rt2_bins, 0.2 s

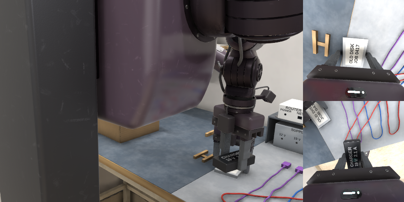R 303 -100 924, 0 0 -100, -30 -95 0, 44. L 486 -13 815, 0 0 -100, 10 -99 0, 84. Base. Camera -315 -377 1239, 73 63 -26, 65 -76 2

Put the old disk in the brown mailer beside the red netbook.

0 128 128 128 128 128 128 174 128 128 127 128 128 128 61 128 128 128
